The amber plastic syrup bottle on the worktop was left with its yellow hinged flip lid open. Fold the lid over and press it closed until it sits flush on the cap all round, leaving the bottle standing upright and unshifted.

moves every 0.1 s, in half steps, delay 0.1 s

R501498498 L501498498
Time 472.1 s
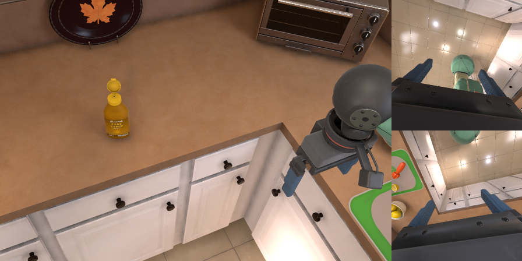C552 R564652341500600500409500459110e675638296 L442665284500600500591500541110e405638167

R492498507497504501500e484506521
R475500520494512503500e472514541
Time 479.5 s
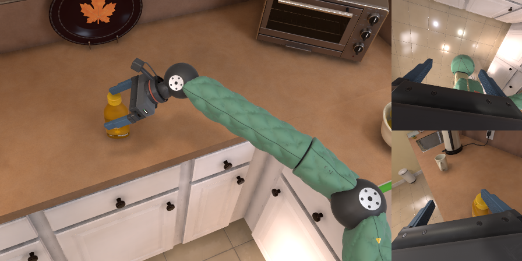C552 R458706423415553498497500600110e608698352 L442665284500600500591500541110e405638166

R527416465e508464491
R536428454e527466490
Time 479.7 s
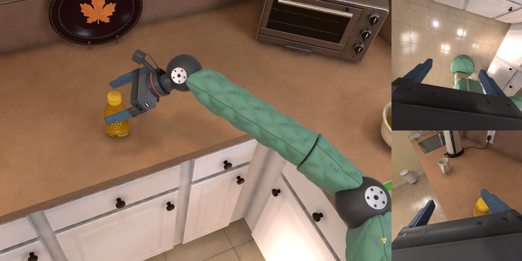C552 R460697420415553498497500600110e609694351 L442665284500600500591500541110e405638166

R543440444e540472490
R545452441e544478491
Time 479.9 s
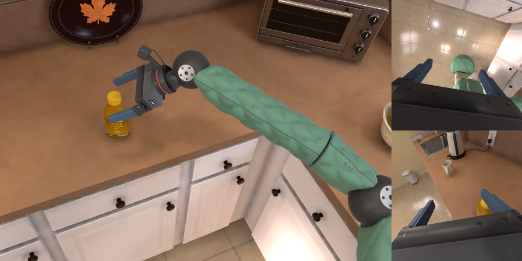C552 R464690414415553498498500600110e614689350 L442665284500600500591500541110e405638166

R538466450
R529476461
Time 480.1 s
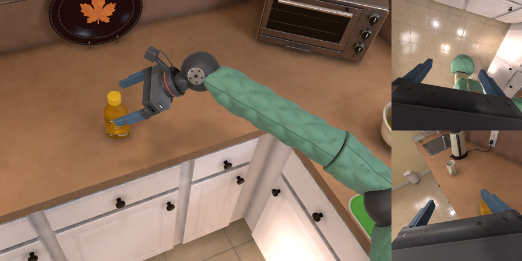C552 R469685408415553498498500600110e621685348 L442665284500600500591500542110e405638166

R516488479
R507492492
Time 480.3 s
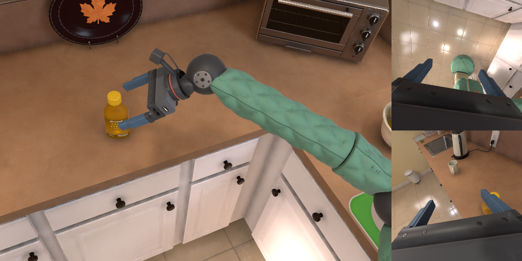C552 R471684405415553498498500600110e626684347 L442665284500600500591500542110e405638166

hold
hold
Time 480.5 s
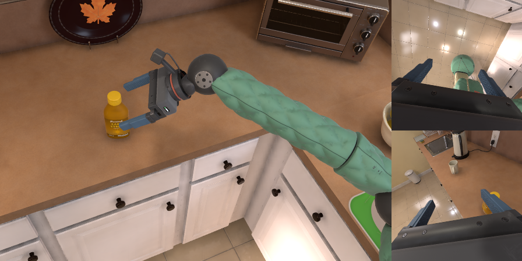C552 R471684405415553498498500600110e627683347 L442665284500600500591500541110e405638166

hold
hold
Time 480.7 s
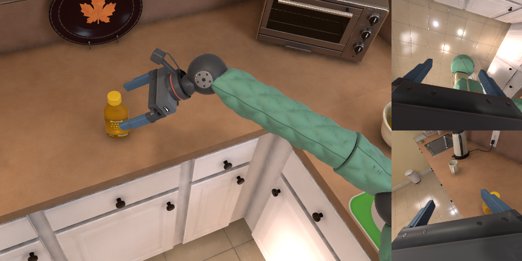C552 R471684405415553498498500600110e627683347 L442665284500600500591500541110e405638166

R504498498
hold
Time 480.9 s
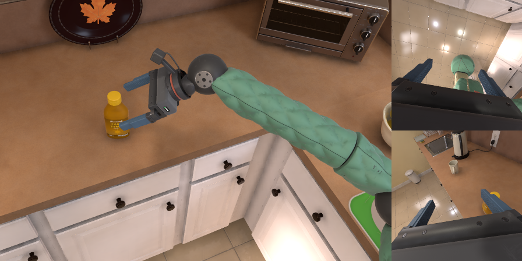C552 R471683404415553498498500600110e627683347 L442665284500600500591500541110e405638166

hold
hold
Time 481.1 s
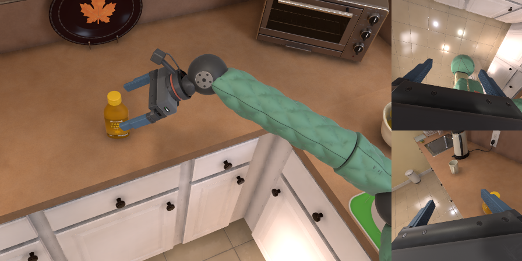C552 R471684404415553498497500600110e627683347 L442665284500600500591500541110e405638166

hold
hold
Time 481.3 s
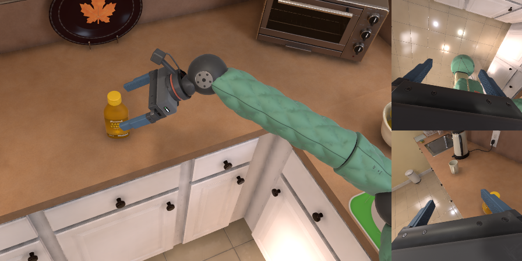C552 R471684405415553498497500600110e627683347 L442665284500600500591500541110e405638166

hold
hold
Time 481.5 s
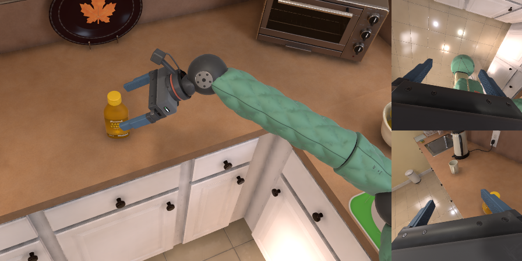C552 R471684404415553498497500600110e627683347 L442665284500600500591500541110e405638166

hold
hold
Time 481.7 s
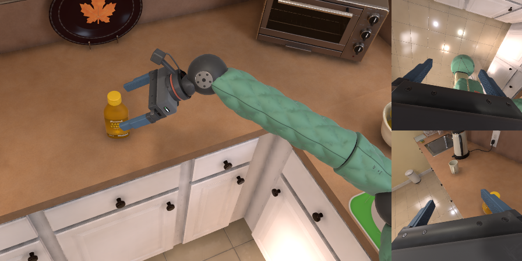C552 R471684404415553498497500600110e627683347 L442665284500600500591500541110e405638166

hold
